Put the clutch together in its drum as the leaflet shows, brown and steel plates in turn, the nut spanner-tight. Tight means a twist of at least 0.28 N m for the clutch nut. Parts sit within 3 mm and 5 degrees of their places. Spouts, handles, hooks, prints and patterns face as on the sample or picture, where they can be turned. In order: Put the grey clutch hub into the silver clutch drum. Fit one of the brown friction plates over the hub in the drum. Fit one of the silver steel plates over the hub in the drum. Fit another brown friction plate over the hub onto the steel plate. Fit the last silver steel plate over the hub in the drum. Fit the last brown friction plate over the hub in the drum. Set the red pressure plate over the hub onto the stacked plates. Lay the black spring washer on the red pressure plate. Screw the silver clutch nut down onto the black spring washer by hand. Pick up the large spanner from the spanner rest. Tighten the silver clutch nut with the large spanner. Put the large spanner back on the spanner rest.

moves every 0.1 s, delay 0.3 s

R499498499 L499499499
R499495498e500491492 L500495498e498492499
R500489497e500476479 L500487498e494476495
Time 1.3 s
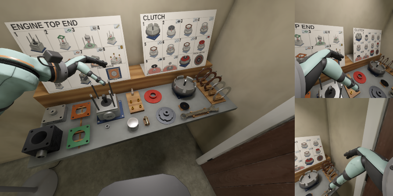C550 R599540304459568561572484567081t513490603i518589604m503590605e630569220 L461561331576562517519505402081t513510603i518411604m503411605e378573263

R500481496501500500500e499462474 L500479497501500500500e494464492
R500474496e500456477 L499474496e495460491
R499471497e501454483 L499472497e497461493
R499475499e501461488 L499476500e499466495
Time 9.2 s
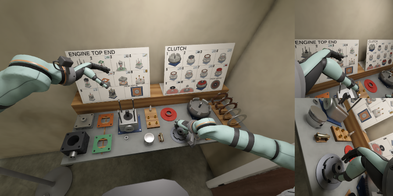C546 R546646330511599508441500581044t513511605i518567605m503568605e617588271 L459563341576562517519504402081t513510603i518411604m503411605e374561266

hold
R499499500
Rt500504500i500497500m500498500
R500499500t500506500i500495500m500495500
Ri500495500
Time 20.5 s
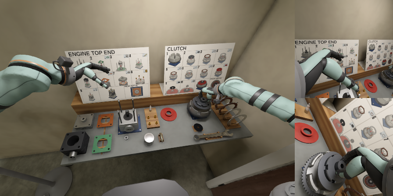C546 R583623370510599507453499588023t513521604i518557605m504556605e620567282 L459563340576562517519504402081t513510603i518411604m503411605e374561266

R499511498t503517495m500496499
R499508498
R500506499t502513497i499490497m500497499
R499502499t500504499i500497499m500499499
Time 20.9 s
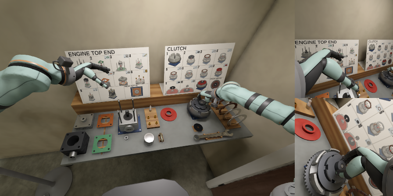C546 R583630371510599507453499588023t513521604i518557605m504556605e619571282 L459563340576562517519504402081t513510603i518411604m503411605e374561266

Rt499499500i500501500m500501500
Rt499499500i500501500m500502500
Rt500498500i500502500m500502500
Rt500498500i500502500m500503500
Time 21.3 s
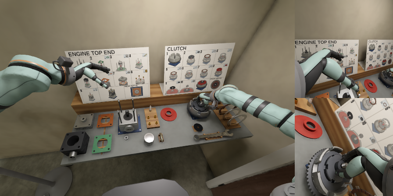C546 R583634371510599507453499588024t514520604i518558605m503556605e618573282 L459563340576562517519504402081t513510603i518411604m503411605e374561266

Rt500495500i500505500m500506500
Rt500494500i500506500m500507500
Rt500496500
R500499499i499502500m500503500
hold
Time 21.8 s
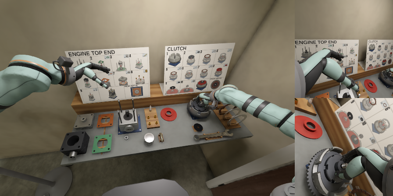C546 R583634371510599507453499588031t513517605i518561605m503560605e618573282 L459563340576562517519504402081t513510603i518411604m503411605e374561266

hold
hold
hold
R499493499
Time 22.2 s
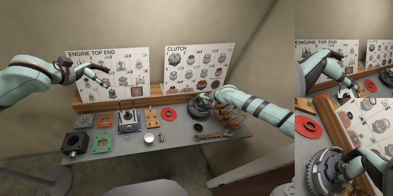C546 R583634371510599507453499588040t513513604i518565605m503565605e618573282 L459563340576562517519504402081t513510603i518411604m503411605e374561266

R499487499
R500483498
R500481498
R500483499
R500488499
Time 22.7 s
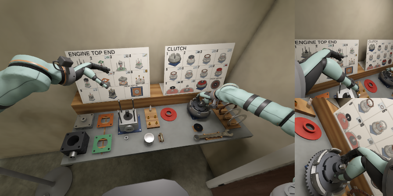C546 R583630371510599507453499588040t513513604i517565605m503565605e619572282 L459563340576562517519504402081t513510603i518411604m503411605e374561266

R500493499
hold
hold
hold
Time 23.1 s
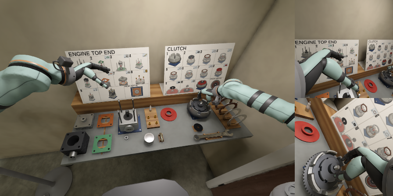C546 R583625370511599507453499588040t513513604i517565605m503565605e620568282 L459563340576562517519504402081t513510603i518411604m503411605e374561266

R499498499t500498501i500504501m500497499
Rt499490501i498511501m501483490
Rt500483500i497519500m501476476
Rt500480498i496519497m502476464
Rt500485498i497513497m501487468
Rt500491498
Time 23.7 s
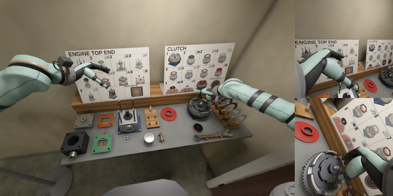C546 R583625371510599507453499588044t512508605i517572607m504555600e620568282 L459563340576562517519504402081t513510603i518411604m503411605e374561266

hold
Rm500500497
hold
hold
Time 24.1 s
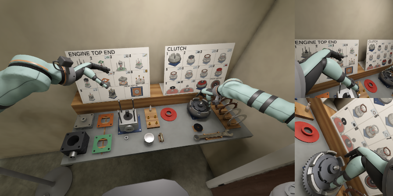C546 R583625371510599507453499588060t513490603i513588604m505537564e620568282 L459563340576562517519504402081t513510603i518411604m503411605e374561266

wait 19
R503496498501502498500t500508501i500497501
R508492498502505496500t500514501i500491501
R513489497503507495500t500516501i500488501
R517487496503509494500t500513500i500488500
R518486495503510493500t500513500i500489500
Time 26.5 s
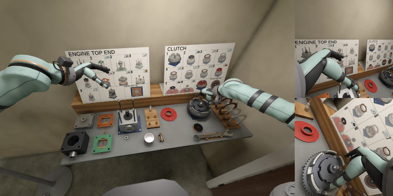C546 R583624370512599507454499589059t513491603i513588604m505537562e620567282 L459563340576562517519504402081t513510603i518411604m503411605e374561266

R519486495504511492500t500514500i500489500
R520487496504511492500t500514500i500488500
R520488496503511492500t500511500i500489500
R521491495503511492500t500502500i500493500
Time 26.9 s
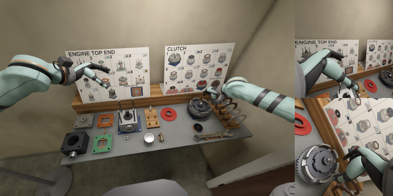C546 R591619369522597509466498594035t513508604i513573605m505537562e623563279 L459563340576562517519504402081t513510603i518411604m503411605e374561266

R522494495504511492500t500503499i500494499
R523496495504511492500t500499500i500498500
R523498495503511492500t500501500i500497500
R521503496503510493500t501507498i501492498m500500499
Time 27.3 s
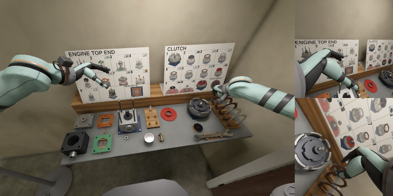C546 R599615368533594510480497598016t513521605i513561606m505537562e624560277 L459563340576562517519504402081t513510603i518411604m503411605e374561266

R518507497503508494500t500502500i499497500m500499500
R513509498502505496500t500505499i500495499
R509511499t499498501i499502501m500500501
R507511500t500502500i500497499
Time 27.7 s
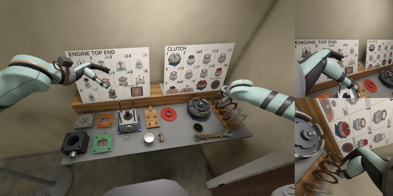C546 R611615367546588508498492600012t513522604i513556605m505537562e625561275 L459563340576562517519504402081t513510603i518411604m503411605e374561266

R505509500t501508498i501491498m500500498
R505509500t500499500i500502500m500501500
R505509500
R505508499m500500501
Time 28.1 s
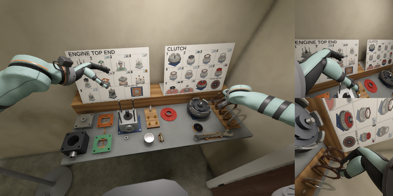C546 R616620367549587507502490600008t513525604i513554605m505536562e624564275 L459563340576562517519504402081t513510603i518411604m503411605e374561266

R504506499
Rt500499501
R500499499
hold
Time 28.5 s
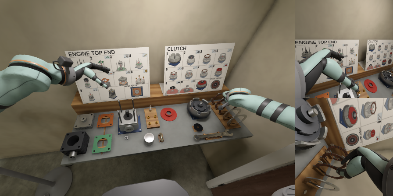C546 R619625367549587508502490600009t513525604i513554605m505537562e624566275 L459563340576562517519504402081t513510603i518411604m503411605e374561266

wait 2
R500497500500500499500t500504500i500499501
Rt500506500i500497501
Ri500496500
Rt500505500i500494500
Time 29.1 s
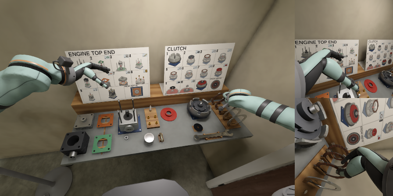C546 R619626367549587508502490600010t513524605i513555605m505537562e624567275 L459563340576562517519504402081t513510603i518411604m503411605e374561266

Rt500505500i500494500
Rt500505500i500494500
Rt500505500i501493500
hold
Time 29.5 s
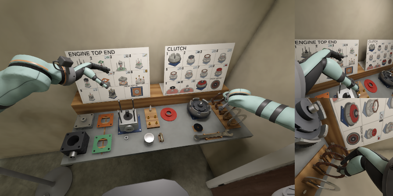C546 R620626367550586507502490600003t513529605i513552606m505536562e624567275 L459563340576562517519504402081t513510603i518411604m503411605e374561266

Rt500505498i501494498
Rt501509496i502491496m500500497
Rt501512495i502489495
hold
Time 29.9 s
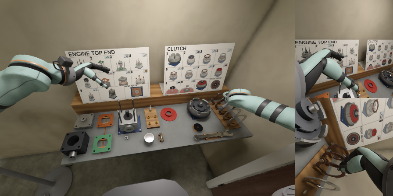C546 R620626367550586507502490600000t513533605i514546606m505536562e624567275 L459563340576562517519504402081t513510603i518411604m503411605e374561266

R499497499m500500497
R497490499
R494482498500499500500t502511496m500500497
R491474497498497501500
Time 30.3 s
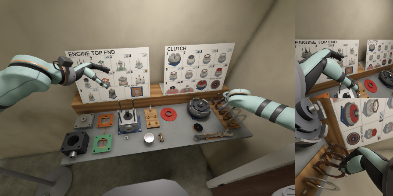C546 R620626367550586507502490600000t513535604i514545605m505537560e624567275 L459563340576562517519504402081t513510603i518411604m503411605e374561266

R489468497496495501500m500500497
R488467498494491502500
R487470498491487503500
R486472497490484503500m500501498
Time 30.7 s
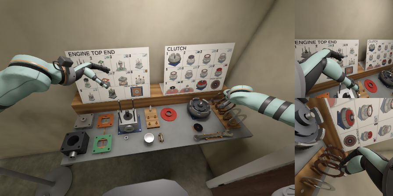C546 R617619367549587508500492600000t513535604i514545605m505537556e625563274 L459563340576562517519504402081t513510603i518411604m503411605e374561266

R486475497489484502500
R486480496489484500500
R486485496490484498500
R486490496490485496500
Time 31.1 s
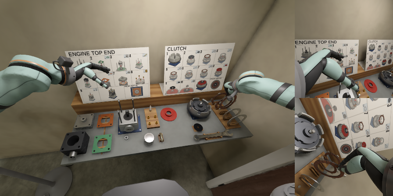C546 R612607366545589506481503598000t513535604i514545605m505537554e626553274 L459563340576562517519504402081t513510603i518411604m503411605e374561266

R486494495490485495500
R486497495491485494500
R485498495492485494500
R485498495492485493500
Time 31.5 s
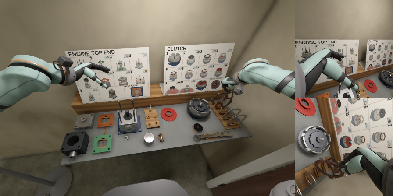C546 R605600365547588502459520589000t513535604i514545605m505538553e624550277 L459563340576562517519504402081t513510603i518411604m503411605e374561266

R486499494492485492500
R485500494493484492500
R485501494494484491500
R486502494495485490500
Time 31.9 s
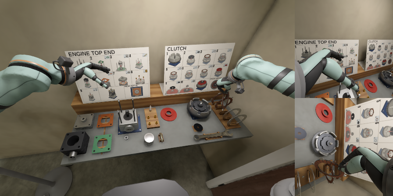C546 R600600363555583503442536573000t513535604i514545605m505538553e622551281 L459563340576562517519504402081t513510603i518411604m503411605e374561266

R486502494496485490500
R486504494496485490500
R488504495497485490500
R490505495498485490500
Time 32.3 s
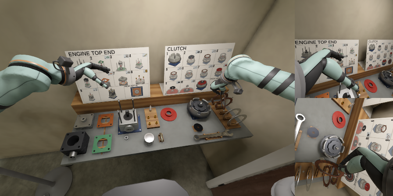C546 R594601361564577509433549556000t513535604i514545605m505538553e620553284 L459563340576562517519504402081t513510603i518411604m503411605e374561266

R490506495499485489500
R492507495500485489500
R493508495501485490500
R494508496501484490500
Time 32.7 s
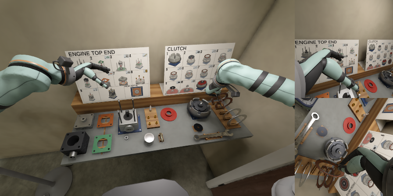C546 R589603359572565523431564535000t513535604i514545605m505538553e619555287 L459563340576562517519504402081t513510603i518411604m503411605e374561266

R494508496501484489500
R494509495501485489500
R494510496502485489500
R495511496502485489500
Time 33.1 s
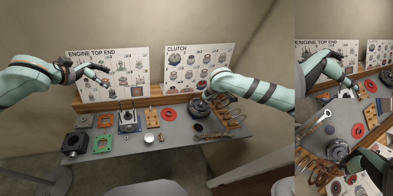C546 R586607359574553542436574519000t513535604i514545605m505538553e619558287 L459563340576562517519504402081t513510603i518411604m503411605e374561266

R495512495502485489500
R495512496502484489500t503511496
R495513496503484490500
R495513496503485490500
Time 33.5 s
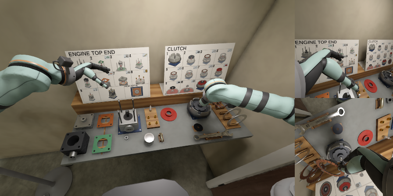C546 R583611358571541558445583509000t513535604i514545605m505538553e619561286 L459563340576562517519504402081t513510603i518411604m503411605e374561266

R495513496503485489500
R496514496504485490500
R496514496505484491500
R496514496506484491500
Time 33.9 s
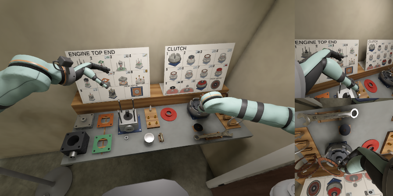C546 R580617357559526577460592499000t514534604i514545605m505538553e619565285 L459563340576562517519504402081t513510603i518411604m503411605e374561266

R497514496506486492500
R497511497505489494500
R498507498504492495500
R499503498502495497500
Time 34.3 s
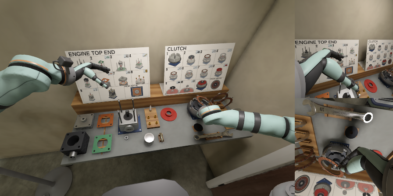C546 R578624356541512590475597499000t514534604i514545605m505538553e620569281 L459563340576562517519504402081t513510603i518411604m503411605e374561266

hold
hold
hold
hold
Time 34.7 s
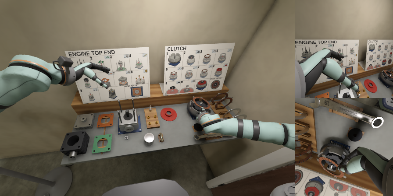C546 R577628356530504595482598501000t514534604i514545605m505538553e621571279 L459563340576562517519504402081t513510603i518411604m503411605e374561266

R500498500
hold
hold
Rt500512496i501491497
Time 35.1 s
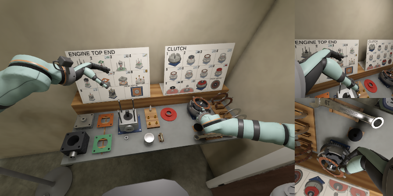C546 R577628356529504595482598501000t514534604i514545605m505538553e621571279 L459563340576562517519504402081t513510603i518411604m503411605e374561266

hold
hold
R500501499501500496500
R500503498502500491500i502489496
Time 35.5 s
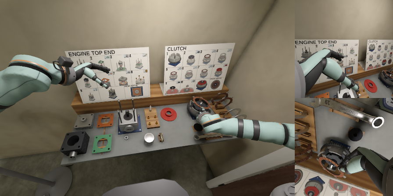C546 R577628356529504595482598501000t514534604i514545605m505538553e621571279 L459563340576562517519504402081t513510603i518411604m503411605e374561266

R500506497502499489500
R500509497502499488500
R500510498502499492500
R500511499
